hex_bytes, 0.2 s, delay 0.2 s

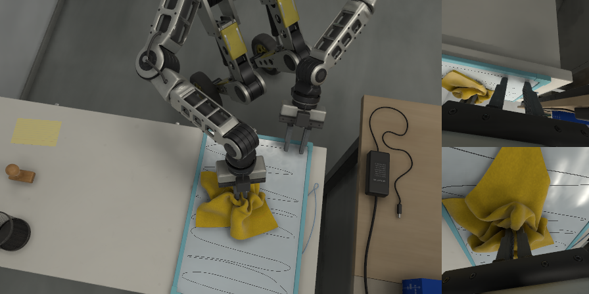R 43 980 245, 3 95 -30, 99 0 12, 8. L 189 996 374, -13 71 -69, 98 0 -19, 30. Camera 1017, -1 94 35, 100 1 0

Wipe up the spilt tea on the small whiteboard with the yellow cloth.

9387567A1800800800F0B800801800800800800BA9
